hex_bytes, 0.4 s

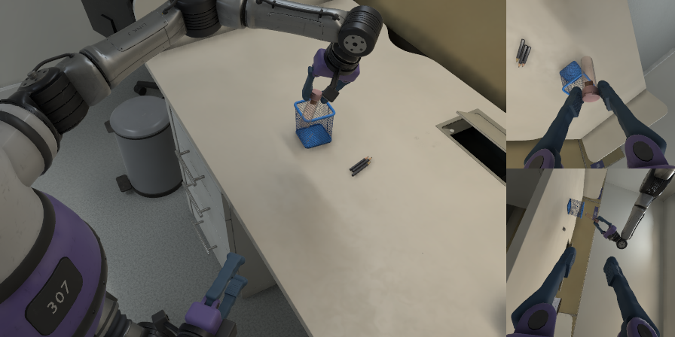R -72 730 475, 41 0 91, 0 -100 0, 48. L 98 690 897, -32 89 31, -94 -32 -7, 25. Camera 1643, -4 71 70, 100 6 0

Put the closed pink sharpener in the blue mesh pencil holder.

8008008008008008008495697499099B552640EFFF
